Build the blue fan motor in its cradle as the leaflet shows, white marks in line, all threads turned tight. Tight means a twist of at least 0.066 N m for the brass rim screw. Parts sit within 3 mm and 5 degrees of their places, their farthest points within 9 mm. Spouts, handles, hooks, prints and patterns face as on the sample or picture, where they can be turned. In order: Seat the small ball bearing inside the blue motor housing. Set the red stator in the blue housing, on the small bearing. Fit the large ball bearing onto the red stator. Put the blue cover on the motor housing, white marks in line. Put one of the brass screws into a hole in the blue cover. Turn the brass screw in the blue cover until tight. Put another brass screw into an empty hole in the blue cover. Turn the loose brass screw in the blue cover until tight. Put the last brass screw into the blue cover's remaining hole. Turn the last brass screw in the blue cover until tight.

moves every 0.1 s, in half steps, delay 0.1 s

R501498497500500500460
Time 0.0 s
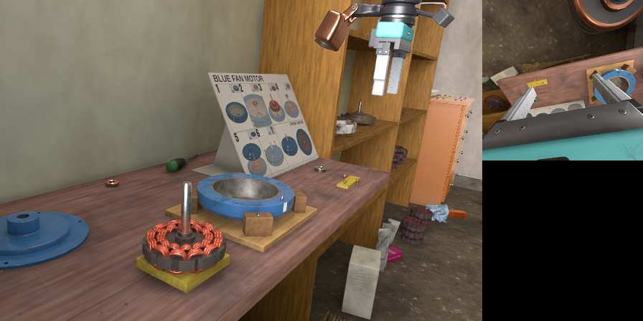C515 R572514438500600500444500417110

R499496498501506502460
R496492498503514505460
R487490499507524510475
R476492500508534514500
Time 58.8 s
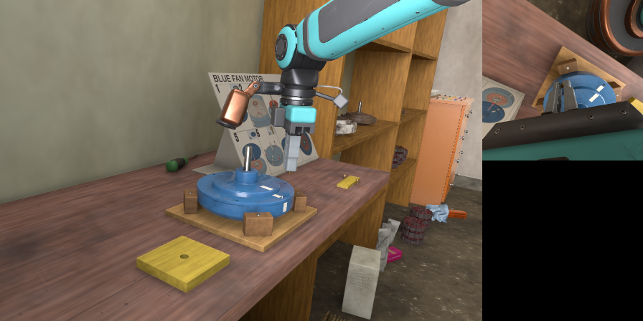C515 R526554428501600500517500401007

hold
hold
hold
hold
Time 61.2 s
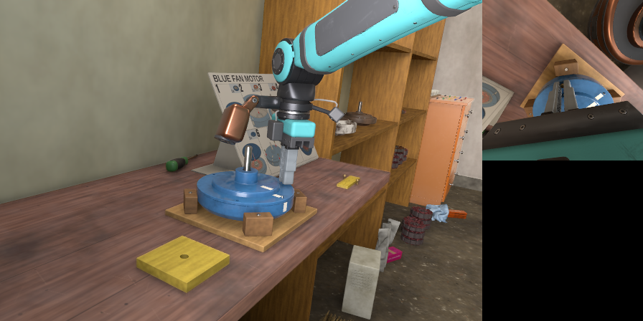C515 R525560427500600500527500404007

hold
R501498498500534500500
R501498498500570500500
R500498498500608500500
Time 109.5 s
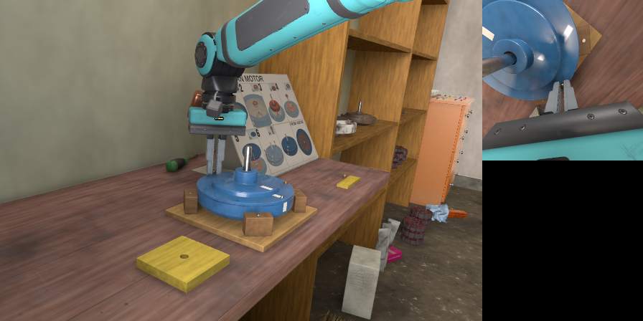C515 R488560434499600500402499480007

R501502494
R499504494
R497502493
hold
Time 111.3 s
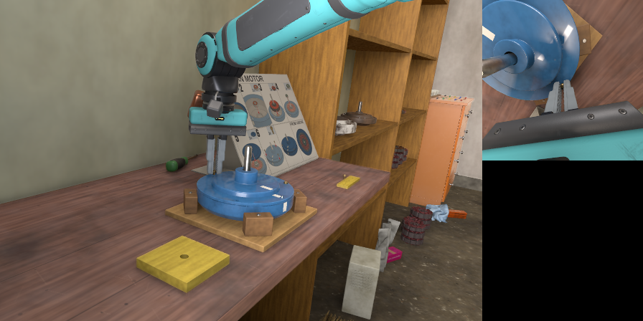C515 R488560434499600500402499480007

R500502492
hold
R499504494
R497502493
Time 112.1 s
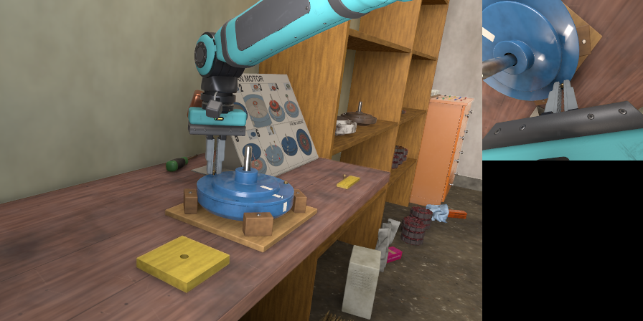C515 R488560434500600500402500480007

hold
R498504498
R500504498500502500500
R500502498500504500500
hold
R502502498500500500500
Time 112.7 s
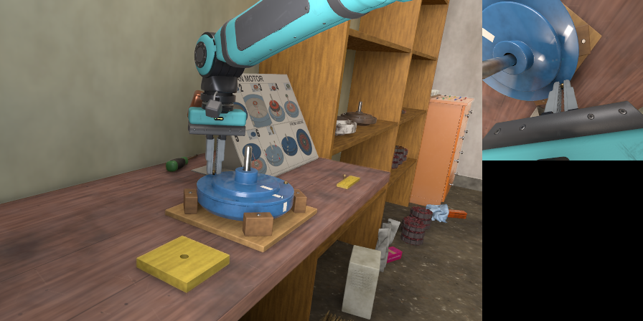C515 R488560434500600500402500481007

R500502500500494500500
R500504498
R502502498500498500500
R503502496500504500500
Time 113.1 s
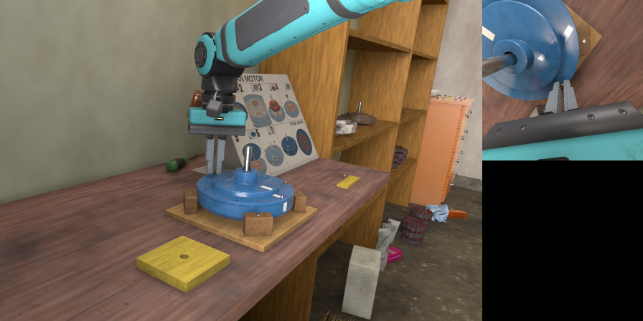C515 R488560434500600500402500479007

R500502498500506500500
hold
R501504496500496500500
R500502498
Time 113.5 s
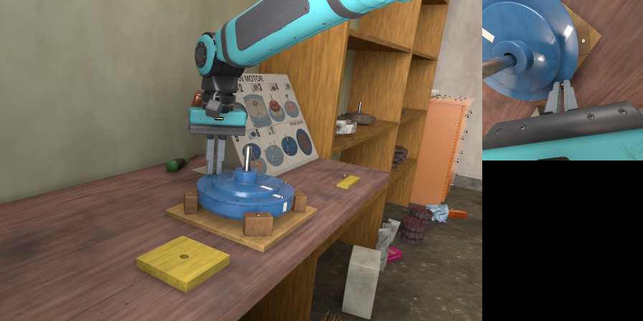C515 R488560434500600500402500481007

R498502498
R500502498500502500500
R500504498500506500500
hold
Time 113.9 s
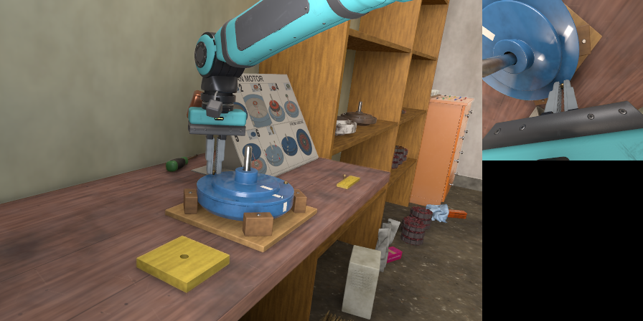C515 R488560434499600500402499480007

R500502500500498500500
R502502498500494498500
hold
R502504498500500500500
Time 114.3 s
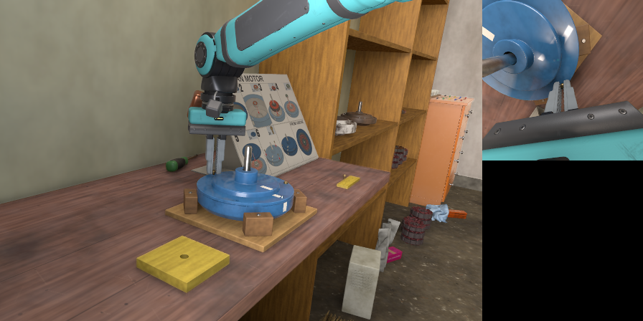C515 R488560434500600500402500480007

R503502497500506500500
hold
R503502495500500500500
R503504494500494500500
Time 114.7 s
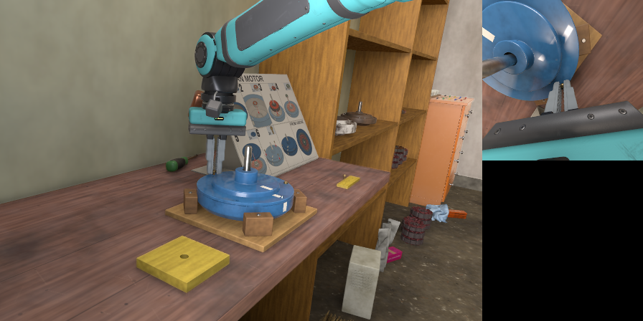C515 R488560434500600500402500481007

R501504496
R499502494500500500500
R499502494500506500500
hold
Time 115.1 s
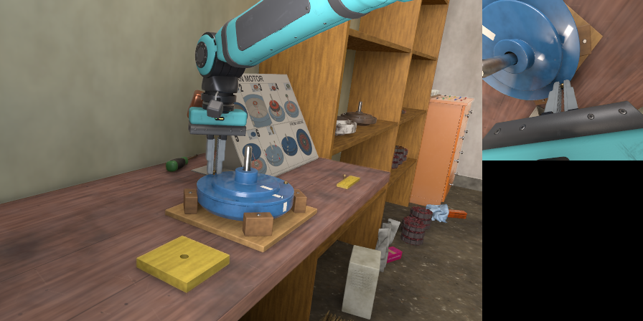C515 R488560434499600500402499479007

R499504496500502500500
R498504498498496500500
R498502500498492500500
R498502500500496500500
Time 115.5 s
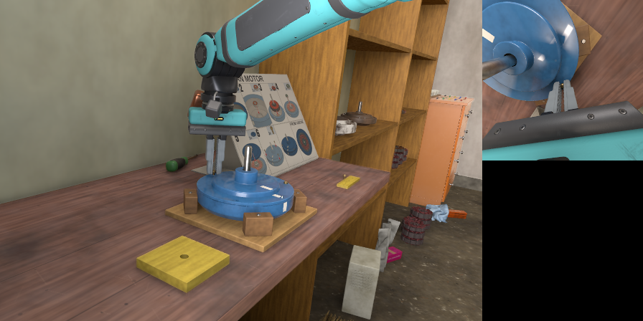C515 R488560434500600500402500480007

R498502500500504500500
R500504500500508500500
R502502500500504500500
R504502501500498500500
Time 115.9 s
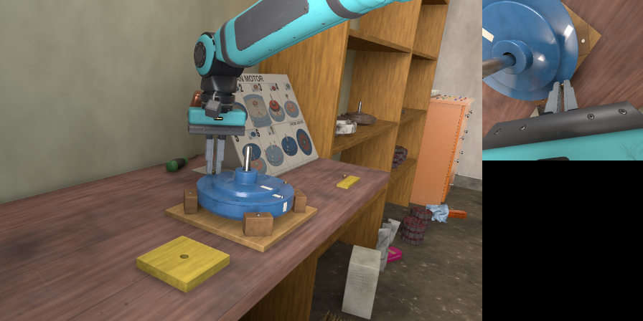C515 R487560434500600500402500481007

R504504499500492500500
R505502497500496500500
R505502497500502500500
R505502497500506500500
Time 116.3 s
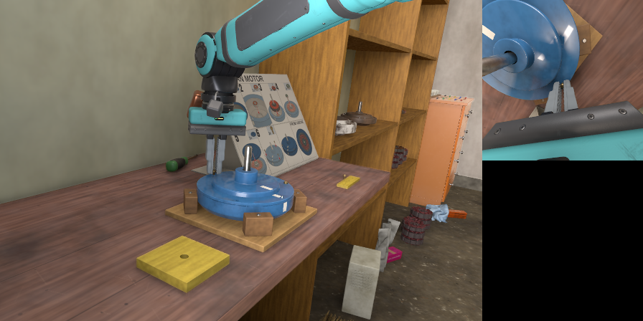C515 R488560434499600500402499479007

R503502495
R501502496
hold
R501504496500500498500
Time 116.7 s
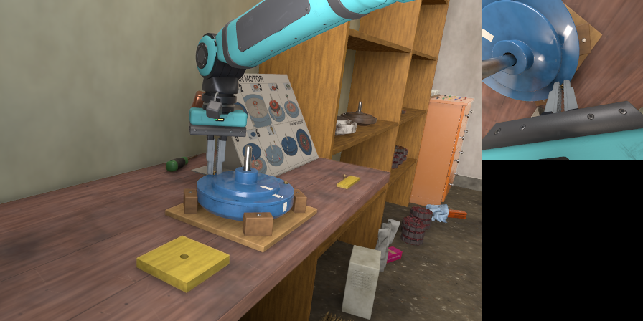C515 R488561434499600500402499482007

hold
R499504496
R498506498500500500500
hold
R498504498
R498504498502500502500
R500502498
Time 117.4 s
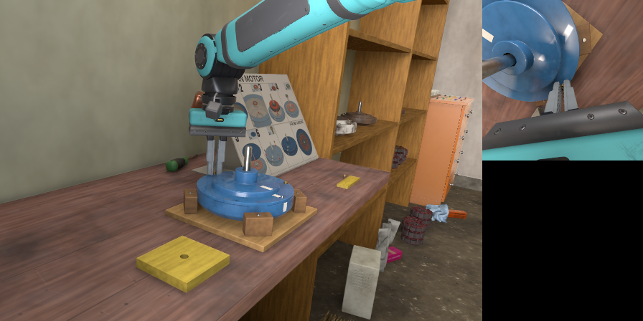C515 R488561434500600500402500482007

R498502498
hold
R496504497
R498504500
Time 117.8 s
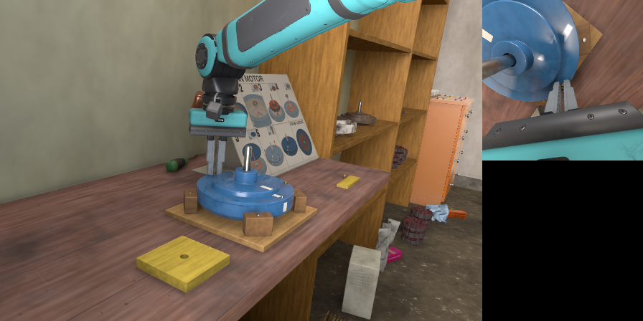C515 R488561434499600501402499482007

R500502500
hold
R500502498
hold
R501504496
R499504496
R499502496
hold
R497502495
hold
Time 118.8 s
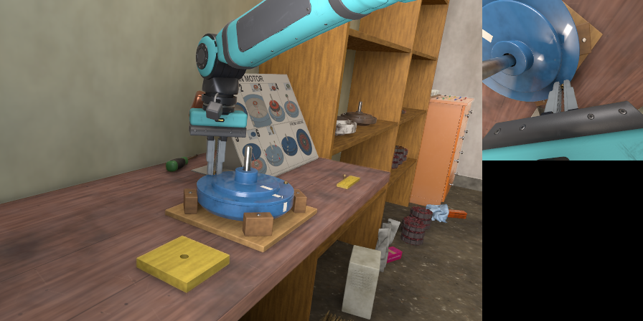C515 R488561434499600501402499482007

R494502497
R496504499
hold
R496502499
